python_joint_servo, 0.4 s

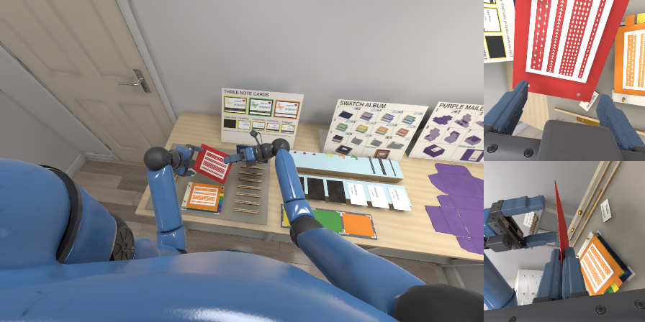R joints -20 23 75 71 -87 159, 493 156 206, -23 92 -32, 55 -15 -82, 5. L joints 22 -5 132 20 -98 -118, 462 289 205, 54 -15 -83, -80 19 -56, 94. Torso joints 730. Base. Head 11 57. Camera 99 14 843, 53 11 -84, 20 -98 0
right.servo_j([-0.344, 0.395, 1.305, 1.232, -1.524, 2.777])
right.gripper.move(0.005)
left.servo_j([0.388, -0.087, 2.298, 0.357, -1.710, -2.060])
left.gripper.move(0.094)
torso.move(0.730)
base.move(0.000, 0.000, 0.000)
head.move(0.199, 0.999)

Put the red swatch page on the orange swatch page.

right.servo_j([-0.413, 0.438, 1.221, 1.225, -1.441, 2.760])
right.gripper.move(0.000)
left.servo_j([0.386, -0.084, 2.299, 0.363, -1.705, -2.086])
head.move(0.198, 0.999)
